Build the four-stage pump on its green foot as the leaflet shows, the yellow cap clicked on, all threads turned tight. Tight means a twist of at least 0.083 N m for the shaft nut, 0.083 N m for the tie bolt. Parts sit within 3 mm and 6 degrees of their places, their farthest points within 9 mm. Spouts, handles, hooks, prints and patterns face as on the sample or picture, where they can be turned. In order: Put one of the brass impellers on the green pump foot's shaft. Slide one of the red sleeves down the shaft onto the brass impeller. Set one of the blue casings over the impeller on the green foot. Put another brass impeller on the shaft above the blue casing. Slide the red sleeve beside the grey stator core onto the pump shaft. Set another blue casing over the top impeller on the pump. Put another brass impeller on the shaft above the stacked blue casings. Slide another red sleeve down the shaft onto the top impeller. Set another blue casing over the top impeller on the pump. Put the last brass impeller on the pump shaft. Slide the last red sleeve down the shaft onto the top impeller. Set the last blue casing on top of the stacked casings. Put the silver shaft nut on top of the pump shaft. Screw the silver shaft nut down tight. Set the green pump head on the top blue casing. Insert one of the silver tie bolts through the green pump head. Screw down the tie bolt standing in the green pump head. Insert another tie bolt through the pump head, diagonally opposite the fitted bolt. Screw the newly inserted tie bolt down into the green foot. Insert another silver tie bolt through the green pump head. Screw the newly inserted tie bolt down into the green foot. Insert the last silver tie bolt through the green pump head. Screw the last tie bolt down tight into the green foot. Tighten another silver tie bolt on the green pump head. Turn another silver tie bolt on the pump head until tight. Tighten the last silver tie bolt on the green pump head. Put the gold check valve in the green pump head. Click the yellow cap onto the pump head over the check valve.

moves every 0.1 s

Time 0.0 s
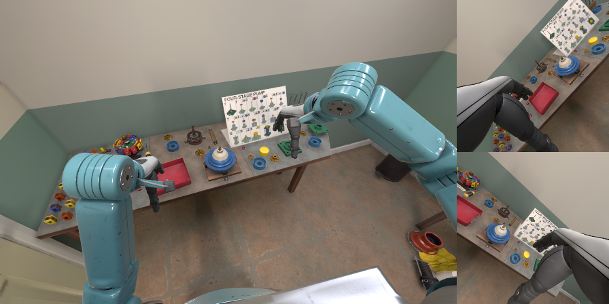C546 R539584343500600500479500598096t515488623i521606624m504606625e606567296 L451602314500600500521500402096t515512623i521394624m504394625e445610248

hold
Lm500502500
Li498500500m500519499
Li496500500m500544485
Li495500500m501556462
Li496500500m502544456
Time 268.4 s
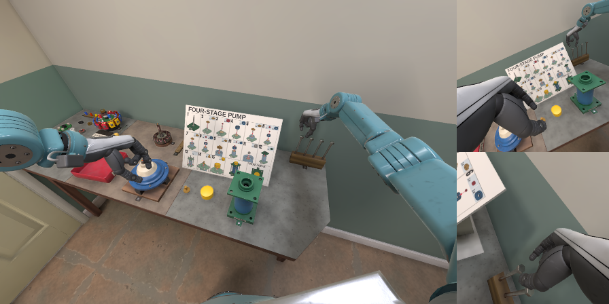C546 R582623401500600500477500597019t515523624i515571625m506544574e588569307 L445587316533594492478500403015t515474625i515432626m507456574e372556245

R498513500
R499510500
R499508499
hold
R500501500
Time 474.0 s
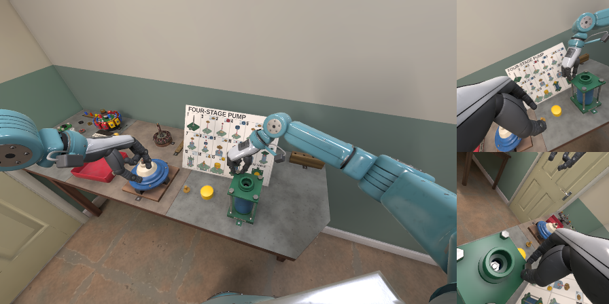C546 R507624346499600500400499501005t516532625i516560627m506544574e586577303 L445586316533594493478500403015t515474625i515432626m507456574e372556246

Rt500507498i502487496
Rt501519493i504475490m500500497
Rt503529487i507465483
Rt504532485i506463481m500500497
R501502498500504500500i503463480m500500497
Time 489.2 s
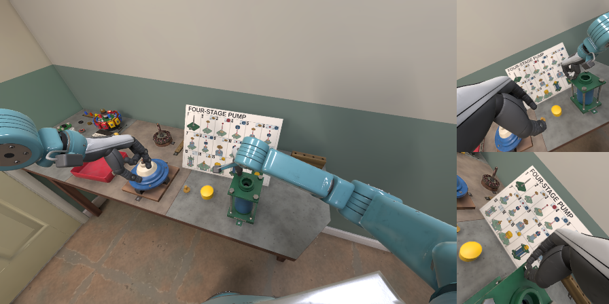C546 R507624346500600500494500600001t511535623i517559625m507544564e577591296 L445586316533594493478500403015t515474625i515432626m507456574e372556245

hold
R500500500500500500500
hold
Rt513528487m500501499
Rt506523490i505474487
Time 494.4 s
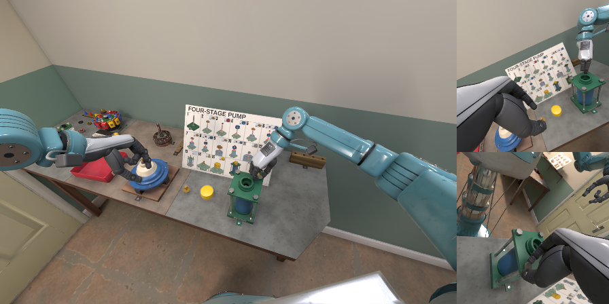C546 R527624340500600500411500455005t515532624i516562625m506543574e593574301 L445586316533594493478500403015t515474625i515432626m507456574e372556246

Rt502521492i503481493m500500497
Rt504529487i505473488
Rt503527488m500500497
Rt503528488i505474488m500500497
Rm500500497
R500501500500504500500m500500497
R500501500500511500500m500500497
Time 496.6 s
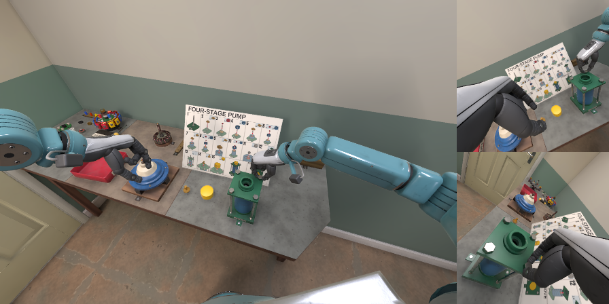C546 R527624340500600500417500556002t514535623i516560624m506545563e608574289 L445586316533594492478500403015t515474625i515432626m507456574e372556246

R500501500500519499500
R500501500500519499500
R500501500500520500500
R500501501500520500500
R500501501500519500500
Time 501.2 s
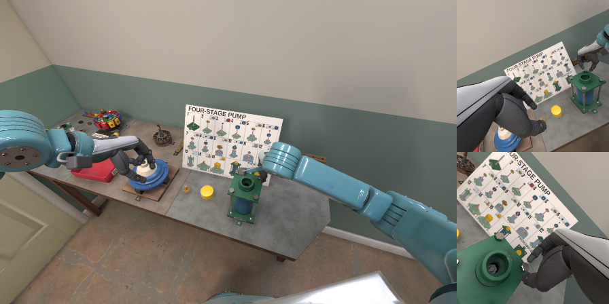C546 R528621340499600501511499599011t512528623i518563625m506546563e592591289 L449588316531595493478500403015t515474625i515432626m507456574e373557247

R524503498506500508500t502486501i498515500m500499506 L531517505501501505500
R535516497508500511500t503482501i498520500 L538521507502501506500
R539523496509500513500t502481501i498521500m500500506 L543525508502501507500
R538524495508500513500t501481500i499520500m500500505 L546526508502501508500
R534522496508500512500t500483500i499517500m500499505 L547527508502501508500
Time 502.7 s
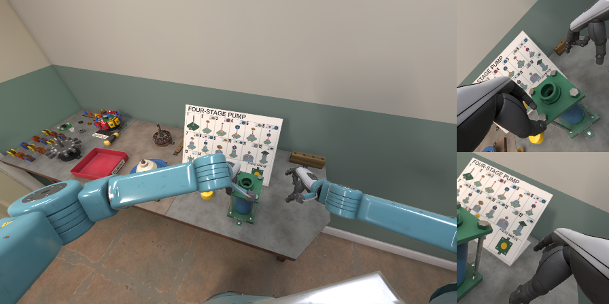C546 R553636339469593521514482597062t515495624i515599625m506543574e622576263 L501619327500600500474500403015t515474625i515432626m507456574e424575283

L501501500500501500500
hold
L500499500500500500500
hold
L500500500t500498500i500502500
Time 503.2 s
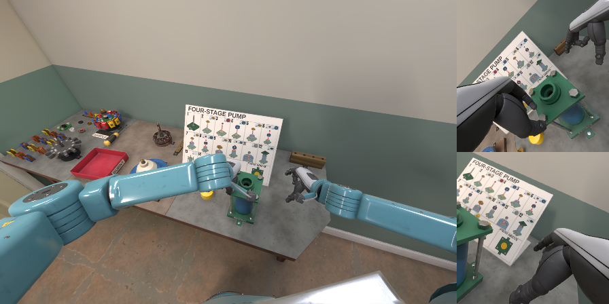C546 R553636339469593521514483597062t515495624i515599625m506543574e622576263 L502619327500600500474500403015t515474625i515432626m507456574e424575283

L500504500t500495499i500506499m500500499
L499508499t500498500i500502500m499500500
L499509499t500494499i501506499m500500499
L500508500t500499500i500501500m500500501
L500506500t500496500i500504500
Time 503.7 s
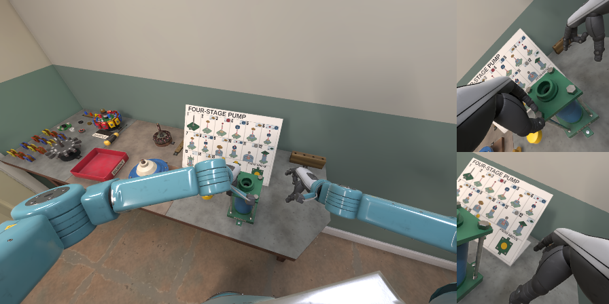C546 R553636339469593521514483597062t515495624i515599625m506543574e622576263 L501623327500600500474500403007t515469624i516437625m506456574e424576282

L500503500i500503501
L500502500t500497500
Lt500499500i500503500
Lt501489497i502511496m500500498
Lt502478492i504522491m500500497
Lt503469486i506530485
Li505528485m500500497
Lt503470487i505529485m500500497
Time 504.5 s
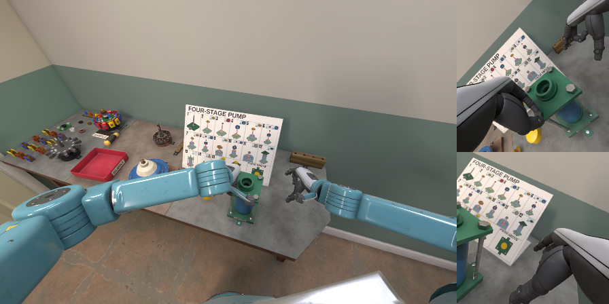C546 R553636339469593521514482597062t515495624i515599625m506543574e622576263 L501624327500600500474500403002t515465624i516441625m506456572e424577282

L500501500500505500500m500500497
L500501500500513500500m500500497
L500501500500518500500e488491501
L500501500500520500500m500500497
L500501500500520500500
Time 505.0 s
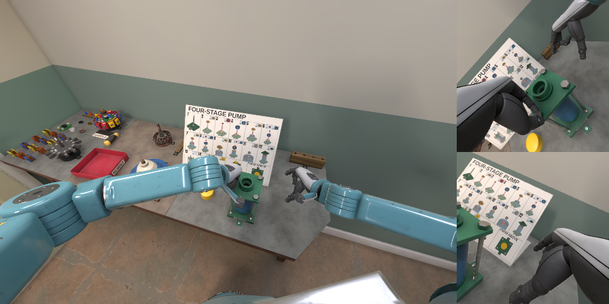C546 R553636339469593521514482597062t515495624i515599625m506543574e622576263 L502624327500600500453500412002t516466624i516441625m507456568e420574282

L500501500500520500500
L500501500500520500500m500500497
L500501500500521500500
L500501500500521500500
L501501499500521499500m500499498
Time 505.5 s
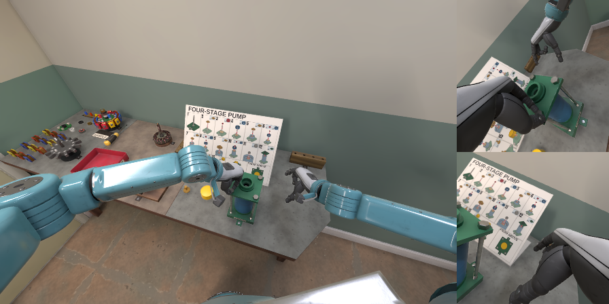C546 R553636339469593521514483597062t515495624i515599625m506543574e622576263 L501624327500600500425500434002t520465624i516441625m507456564e416569283

L501502499500520499500
L500505499499520500500t499476489i504523489
L500505499499521501500
L500505499500521501500t499475488i505524487
L500506498500521500500
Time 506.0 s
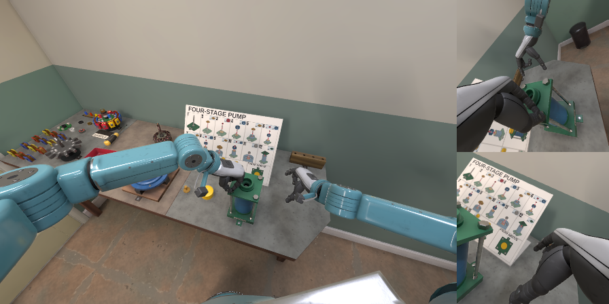C546 R553636339469593521514482597062t515495624i515599625m506543574e622576263 L502623328500600501406501465000t520462623i517446624m507455563e417566285

L500506498499521500500
L500506498499521501500
L500506497500521501500
L500506497500521501500
L499506497499521501500
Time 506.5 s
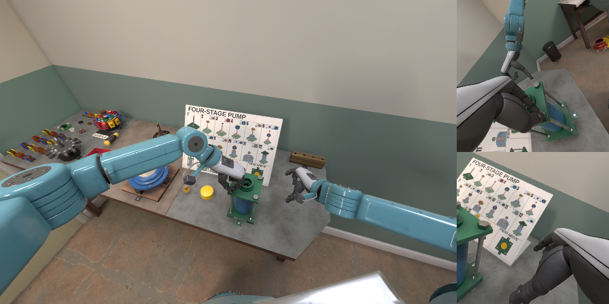C546 R553636339469593521514483597062t515495624i515599625m506543574e622576263 L502623328500600501400500500000t521460622i516446624m507455563e422567286

L499506497499521500500
L499506497499521500500
L499506497500518501500
L499506498500513501500
L499506498499509501500
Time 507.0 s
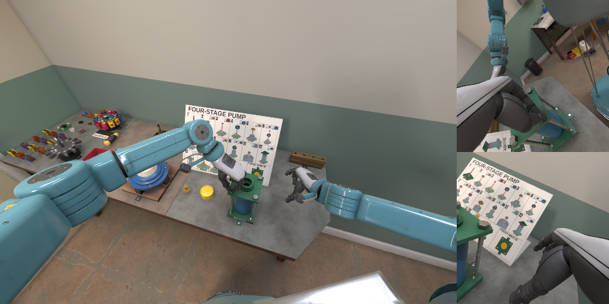C546 R553636339469593521514482597062t515495624i515599625m506543574e622576263 L502622327501600501405501531000t521461623i517446624m507455563e430567288

L499506498499507501500e508498502
L500500500500499500500e498500500
hold
hold
hold
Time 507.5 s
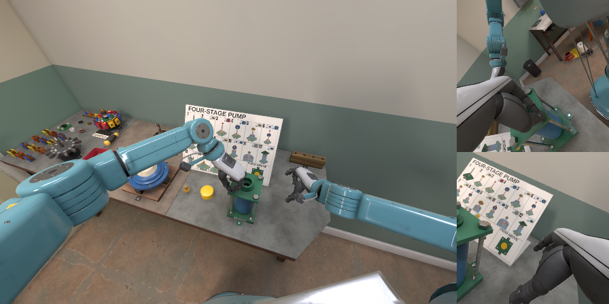C546 R553636339469593521514483597062t515495624i515599625m506543574e622576263 L502622327501600500405501532000t521461623i517446624m507455563e431566288

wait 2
Lt497486494i503514493m500501503
Lt495502500i500498500m500503505
Lt494513502i499487502m500501507
Lt494515502i498485502
Lt495516502m500500504
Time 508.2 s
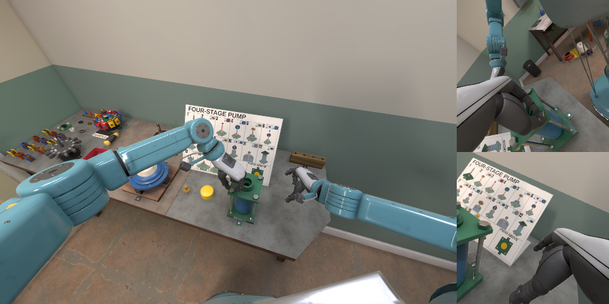C546 R553636339469593521514482597062t515495624i515599625m506543574e622576263 L502622327501600500405501533008t516469624i516437625m507456569e431566288

Lt498506500i499495500m499500502
Lt500501500m499500502
Lt501498500i500501500m500500502
L499500499m500500502
L498500498500497501500m500500502
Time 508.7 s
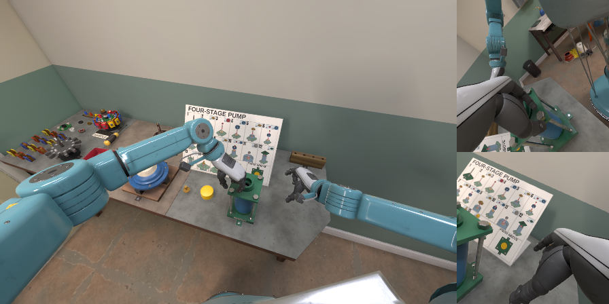C546 R553636339469593521514483597062t515495624i515599625m506543574e622576263 L502622327501600500405501532015t515474624i515432626m506457572e431566288

L498500499500487501500m500500502
L499500500500475500500
L499501500500464500500
L500501500500458500500
L501501499500455499500e480514487
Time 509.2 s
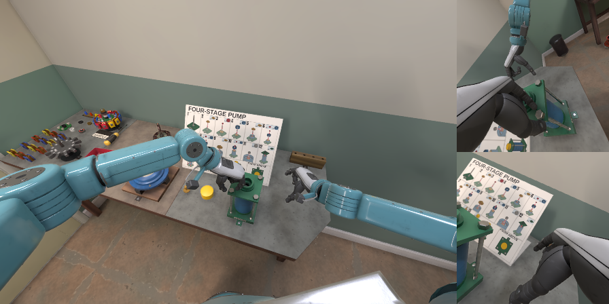C546 R553636339469593521514483597062t515495624i515599625m506543574e622576263 L501623327499600501403499477015t515474624i515432626m506457574e419566285

L501501499500454499500e490530483
L500500500500456499500
L500500501500463499500
L500501502500474500500
L500502501500488500500
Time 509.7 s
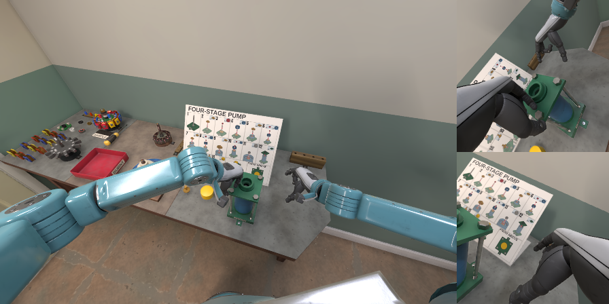C546 R553636339469593521514483597062t515495624i515599625m506543574e622576263 L501623327500600500434500425015t515474624i515432626m506457574e418577280

L500502500
hold
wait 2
L500501500
L500502500t500497500i500503500
Lt500495500i500506500
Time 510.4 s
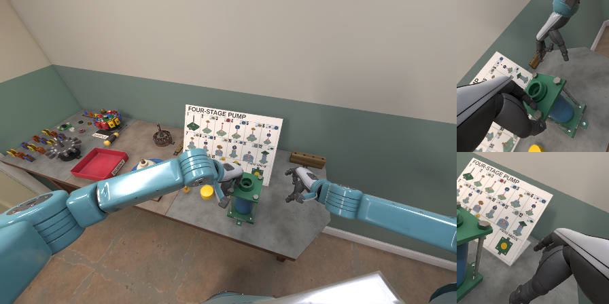C546 R553636339469593521514482597062t515495624i515599625m506543574e622576263 L501624327500600500435500424013t515473625i515433626m506457574e418578279

Lt500495500
Lt500495500i500506500
Lt500496500i501507500
Lt500495500i501507500
Lt500501500i501508500
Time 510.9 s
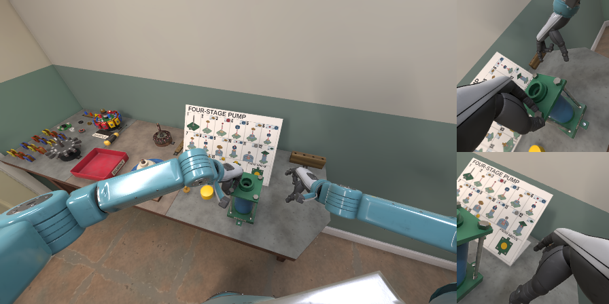C546 R553636339469593521514482597062t515495624i515599625m506543574e622576263 L501623327501600501435501424005t515468625i516440627m506457574e418578279

Lt500494498i501508497
Lt501481493i503519492m500500497
Lt503470487i505529485
Lt504468486i506531484m500500497
Li506531484m500500497
Lm500500497
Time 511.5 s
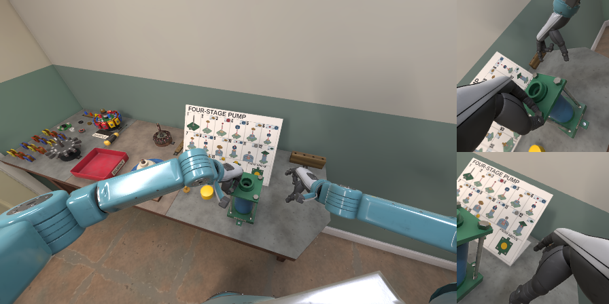C546 R553636339469593521514483597062t515495624i515599625m506543574e622576263 L501624327500600500435501424002t515466624i516441626m506457571e418578279

Lm500500497
Lm500500497
hold
Lt502484495i503517494m500500499
Lt500501500i500501500m500500502
Li500499500m500500502
Lt500501500i499499500
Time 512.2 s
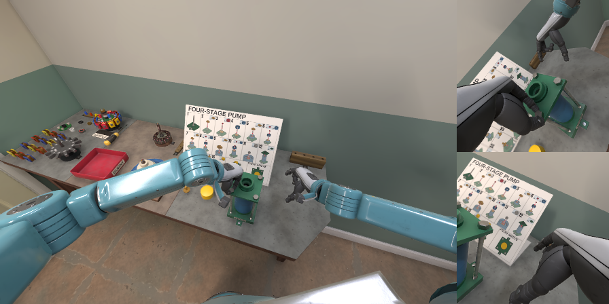C546 R553636339469593521514482597062t515495624i515599625m506543574e622576263 L501623327500600500435501424004t515468624i516440626m507457568e418578279

Lt500501500i500498500
Lt500502500i500498500
Li500498499
Li499498499
Lt500499500i499498500
Li499498500
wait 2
Lt500495500m500500505
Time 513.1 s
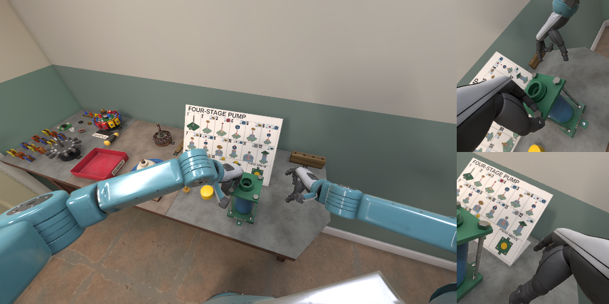C546 R553636339469593521514482597062t515495624i515599625m506543574e622576263 L501624327500600500435500424007t515469624i516438625m507456569e418578279

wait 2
Lt501490497i501509498m500500501
Lt502479491i503521492m500500497
Lt504470485i506529486
Li505527487m500500497
Lt503470486i505527487m500500497
Lm500500497
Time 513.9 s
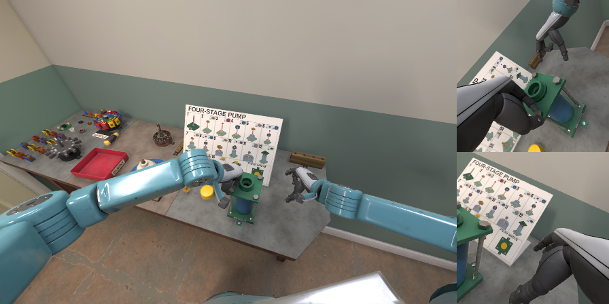C546 R553636339469593521514482597062t515495624i515599625m506543574e622576263 L501624327500600500435500424001t516465624i516440624m507456570e418578279

Lm500500497
L501501500
L501501500500501500500m500500497
L501501500500507500500
L501501500500515501500
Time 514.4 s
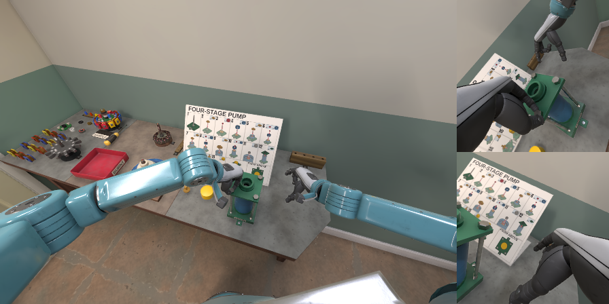C546 R553636339469593521514482597062t515495624i515599625m506543574e622576263 L501624327500600500430500428002t516465624i517440624m507456566e418578279

L501501500500519501500m500499497
L501501500500519500500
L501501499499519500500
L501501499499520500500
L501501499500520500500
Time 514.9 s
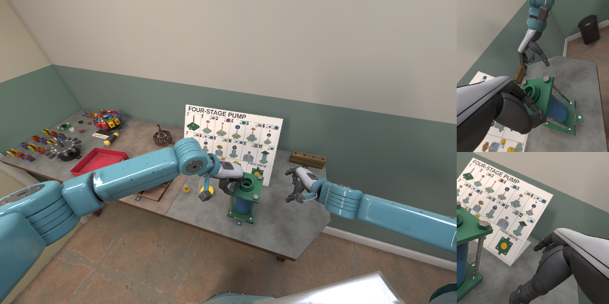C546 R553636339469593521514483597062t515495624i515599625m506543574e622576263 L501624327500600500410500456002t521464624i516440624m507455563e417573281

L500500500500497500500
Lt495471487i505528487
L501500499
hold
hold
L501500499500507500500
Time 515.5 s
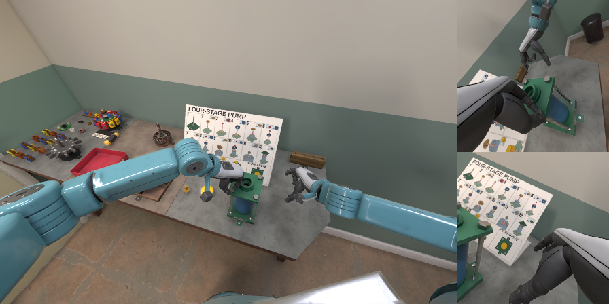C546 R553636339469593521514483597062t515495624i515599625m506543574e622576263 L501624327499600500413500450002t520464624i516440625m507455563e417573281

L502501499500513499500
L502501499500511499500t495472487i505529486
hold
hold
hold
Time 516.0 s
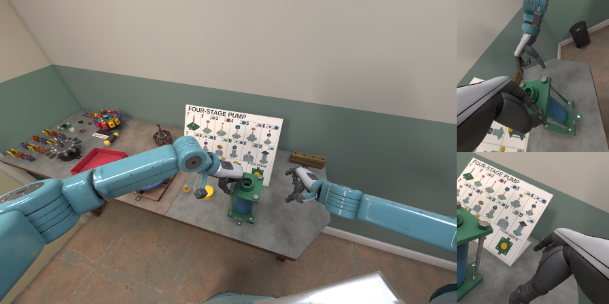C546 R553636339469593521514483597062t515495624i515599625m506543574e622576263 L501624327500600501408500461002t521464624i516440625m507455563e417573282

L500500500500500500500
Lt493472487
hold
hold
L500500500500500500500
Lt492472487i505530485
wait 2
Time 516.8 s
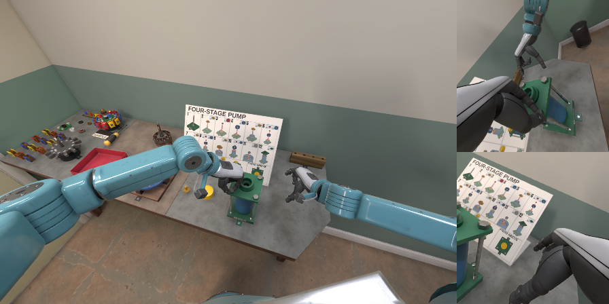C546 R553636339469593521514482597062t515495624i515599625m506543574e622576263 L501624327500600501408500460002t521465624i515439625m507455563e417573282

hold
Lt497478491i505525489
Lt497491497i502510497
Lt500501500i500499500
Lt499501500i500499500
Lt499502500i500498500
Lt499502500i500498500
Lt498506500i500495500m500500501
Lt496508500i500493500m500500504
Lm500501506
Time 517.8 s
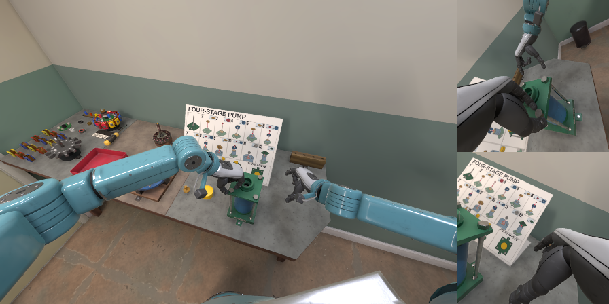C546 R553636339469593521514483597062t515495624i515599625m506543574e622576263 L501624327500600501408500461014t518472624i515432625m507456565e417573282

Lt497503500i500497500m499500506
L500499500t498501500m499500506
L500492500m500500506
L497485501t499500500i500501500
L485486508499496500500t499497500
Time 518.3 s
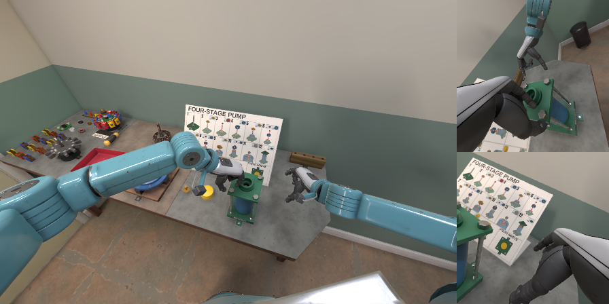C546 R553636339469593521514483597062t515495624i515599625m506543574e622576263 L500620328500600501408500460016t516475624i515430625m507456574e416571282

L470492517499491500500t500491499i501507499m500500499
L461506522500488500500t499500500i500499500m499500500
L457518524500486500500t500503500i499500500
L457527524500485500500i499498501m500500501
L459530524500485500500
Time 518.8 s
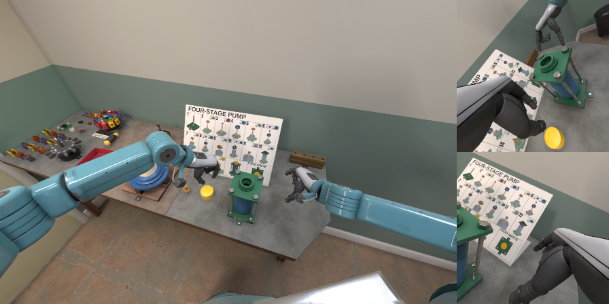C546 R553636339469593521514483597062t515495624i515599625m506543574e622576263 L479627339500600500420500440015t515474624i515431625m506456574e407572278

L460532523500485500500
L461532522501485500500
L463531521501486501500
L466529519500487501500
L470526517500489500500e503505499
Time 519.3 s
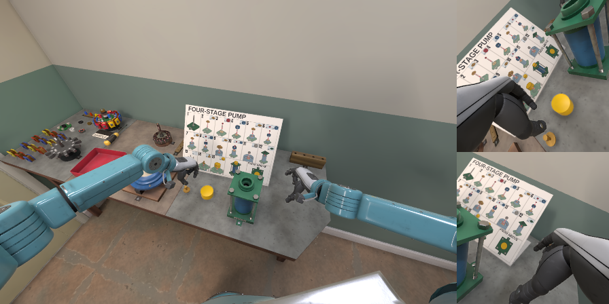C546 R553636339469593521514483597062t515495624i515599625m506543574e622576263 L460643350500600499438499422016t515475624i515432626m507456574e406578273

L474523515501490500500
L478518512501492500500
L483514510500494500500
L490508506500496501500
hold
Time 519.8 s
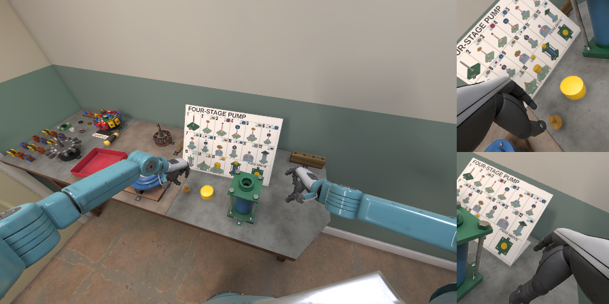C546 R553636339469593521514483597062t515495624i515599625m506543574e622576263 L451650355500600500447500415016t515475624i515432626m507456574e408580273

L500501500
hold
hold
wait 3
L500500501
hold
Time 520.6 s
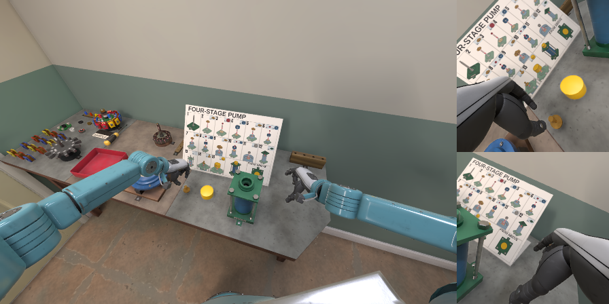C546 R553636339469593521514482597062t515495624i515599625m506543574e622576263 L451650355499600500447500415016t515475624i515432626m507456574e408580274

hold
hold
L501506499
L502512498500500499500
L502517498
L502517499
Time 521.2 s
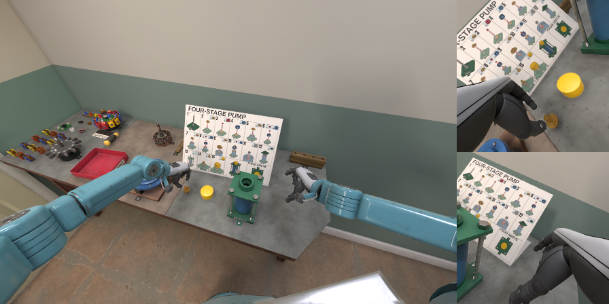C546 R553636339469593521514483597062t515495624i515599625m506543574e622576263 L451656355500600500447500415016t515475624i515432626m507456574e410582273

L502516498
L502513499
L502511499
L501508499
L500504500
